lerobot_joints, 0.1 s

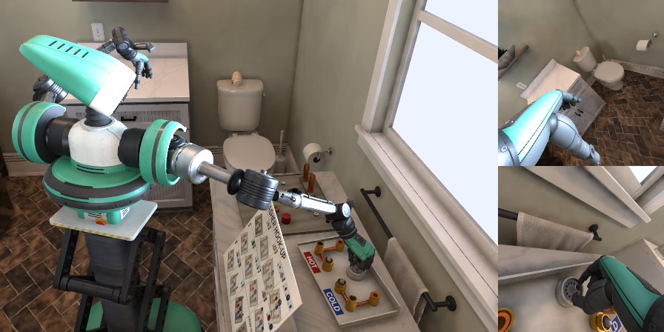R joints 89 112 -120 69 62 -47 85, 92 -837 864, -1 1 -100, -28 -96 0, 10, tips 15 29 124, 15 65 125, 6 43 74, -10 40 64, -21 39 58. L joints 94 31 -55 104 62 -109 58, 489 83 1238, 0 0 -100, -100 0 0, 96, tips 15 12 123, 21 -106 124, 4 -106 125, -13 -107 122, -28 -104 102. Torso joints 307. Base. Camera -918 -646 1884, 81 16 -56, 22 -97 4
{"right_j1.pos": 88.8, "right_j2.pos": 112.4, "right_j3.pos": -119.9, "right_j4.pos": 68.9, "right_j5.pos": 61.7, "right_j6.pos": -47.1, "right_j7.pos": 85.5, "right_grip.pos": 10, "right_thumb_x.pos": 15.2, "right_thumb_y.pos": 29.3, "right_thumb_z.pos": 124.2, "right_index_x.pos": 15.1, "right_index_y.pos": 64.8, "right_index_z.pos": 125.3, "right_middle_x.pos": 6.5, "right_middle_y.pos": 42.9, "right_middle_z.pos": 73.5, "right_ring_x.pos": -9.7, "right_ring_y.pos": 40.3, "right_ring_z.pos": 64.3, "right_little_x.pos": -21.1, "right_little_y.pos": 39.2, "right_little_z.pos": 58.0, "left_j1.pos": 94.0, "left_j2.pos": 31.4, "left_j3.pos": -55.2, "left_j4.pos": 104.0, "left_j5.pos": 62.0, "left_j6.pos": -108.6, "left_j7.pos": 58.4, "left_grip.pos": 100, "left_thumb_x.pos": 15.1, "left_thumb_y.pos": 12.0, "left_thumb_z.pos": 123.1, "left_index_x.pos": 21.1, "left_index_y.pos": -105.7, "left_index_z.pos": 124.2, "left_middle_x.pos": 4.0, "left_middle_y.pos": -106.2, "left_middle_z.pos": 125.3, "left_ring_x.pos": -12.5, "left_ring_y.pos": -106.9, "left_ring_z.pos": 121.6, "left_little_x.pos": -28.1, "left_little_y.pos": -104.4, "left_little_z.pos": 102.2, "t1.pos": 307.1, "forward.pos": 0.0, "left.pos": 0.0, "turn_left.pos": 0.0}

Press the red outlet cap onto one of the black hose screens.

{"right_j1.pos": 89.2, "right_j2.pos": 113.9, "right_j3.pos": -117.5, "right_j4.pos": 70.3, "right_j5.pos": 60.8, "right_j6.pos": -49.2, "right_j7.pos": 84.1, "right_grip.pos": 10, "right_thumb_x.pos": 15.0, "right_thumb_y.pos": 29.1, "right_thumb_z.pos": 124.2, "right_index_x.pos": 14.9, "right_index_y.pos": 64.5, "right_index_z.pos": 125.2, "right_middle_x.pos": 6.4, "right_middle_y.pos": 43.1, "right_middle_z.pos": 73.8, "right_ring_x.pos": -9.7, "right_ring_y.pos": 40.3, "right_ring_z.pos": 65.1, "right_little_x.pos": -21.2, "right_little_y.pos": 39.1, "right_little_z.pos": 59.7, "left_j1.pos": 93.9, "left_j2.pos": 31.4, "left_j3.pos": -55.2, "left_j4.pos": 104.1, "left_j5.pos": 62.0, "left_j6.pos": -108.6, "left_j7.pos": 58.5, "left_grip.pos": 100, "left_thumb_x.pos": 15.1, "left_thumb_y.pos": 12.0, "left_thumb_z.pos": 123.1, "left_index_x.pos": 21.1, "left_index_y.pos": -105.7, "left_index_z.pos": 124.2, "left_middle_x.pos": 4.0, "left_middle_y.pos": -106.2, "left_middle_z.pos": 125.3, "left_ring_x.pos": -12.5, "left_ring_y.pos": -106.9, "left_ring_z.pos": 121.6, "left_little_x.pos": -28.1, "left_little_y.pos": -104.4, "left_little_z.pos": 102.2, "t1.pos": 307.4, "forward.pos": 0.1, "left.pos": -0.1, "turn_left.pos": 0.0}
